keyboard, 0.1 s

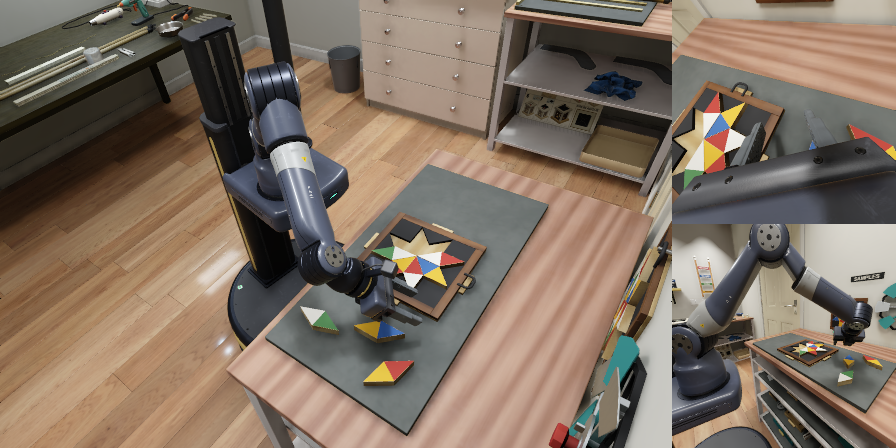R 77 762 541, 73 68 2, 1 2 -100, 58. Base. Camera 845, -7 69 72, 99 10 0

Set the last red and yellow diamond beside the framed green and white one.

> a13 f1 s23 e1 j1
